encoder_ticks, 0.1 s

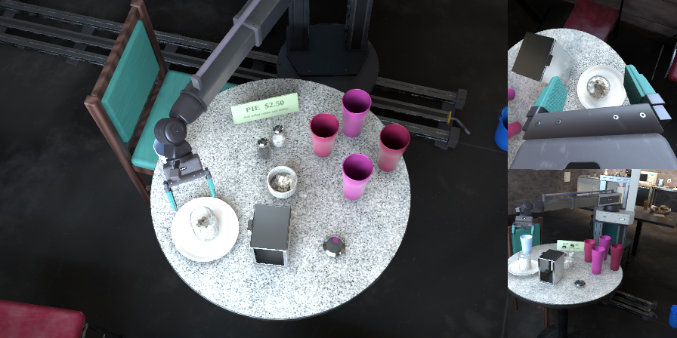R joints 31 230 230 44 -61 117, 918 -399 241, 73 26 -63, 34 -94 0, 94. Torso joints 635. Base. Camera 1511 -126 1708, -42 -7 -91, -2 100 -7
2405,230,230,2550,1358,3380,94,635,0,0,2048

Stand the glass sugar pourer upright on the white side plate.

done
